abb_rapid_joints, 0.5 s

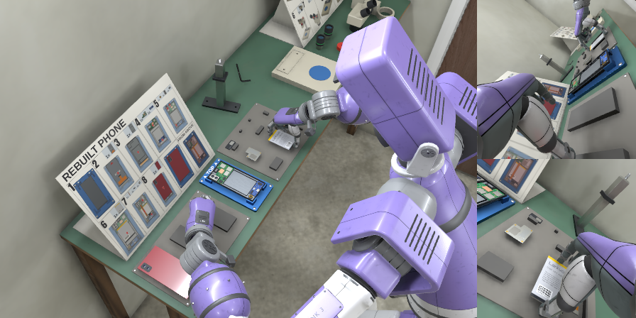R joints 51 48 -35 128 27 -85 50, 472 -191 18, 2 0 -100, 100 0 2, 50, tips 15 2 125, 15 91 125, 6 44 68, -10 40 60. L joints 60 69 -47 109 112 -25 -68, 520 194 58, 47 -27 -84, -31 84 -44, 55, tips 15 1 125, 15 -94 126, 6 -44 74, -10 -40 66. Torso joints 407. Base. Camera 87 708 1159, 32 -52 -79, -85 -53 0
T_ROB_R: MoveAbsJ [51.3,48.2,-34.8,128.0,26.7,-84.9,49.8], vmax, fine, tool0;
T_ROB_R: g_MoveTo 50.2;
T_ROB_R: Set_thumb [15.2,2.5,124.6];
T_ROB_R: Set_index [15.0,91.4,125.4];
T_ROB_R: Set_middle [6.3,44.1,68.1];
T_ROB_R: Set_ring [-9.8,40.3,60.3];
T_ROB_L: MoveAbsJ [59.9,68.9,-47.0,108.8,111.7,-25.3,-67.9], vmax, fine, tool0;
T_ROB_L: g_MoveTo 55.4;
T_ROB_L: Set_thumb [14.6,1.4,124.7];
T_ROB_L: Set_index [14.6,-94.5,125.9];
T_ROB_L: Set_middle [6.4,-43.6,74.1];
T_ROB_L: Set_ring [-10.0,-40.2,65.8];
Set_torso [407.4];
Set_base [0.0,0.0,0.0];

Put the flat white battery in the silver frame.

T_ROB_R: MoveAbsJ [55.5,44.3,-36.2,128.9,26.5,-90.7,50.3], vmax, fine, tool0;
T_ROB_R: g_MoveTo 35.2;
T_ROB_R: Set_thumb [15.3,9.4,124.9];
T_ROB_R: Set_index [15.2,84.8,126.4];
T_ROB_R: Set_middle [6.3,44.0,67.1];
T_ROB_R: Set_ring [-9.8,41.3,59.3];
T_ROB_L: MoveAbsJ [59.8,68.9,-46.9,108.8,111.8,-25.3,-68.0], vmax, fine, tool0;
T_ROB_L: g_MoveTo 55.3;
T_ROB_L: Set_index [14.6,-94.6,125.9];
T_ROB_L: Set_middle [6.4,-43.7,73.9];
T_ROB_L: Set_ring [-10.0,-40.2,65.9];
Set_base [0.0,-0.1,0.0];
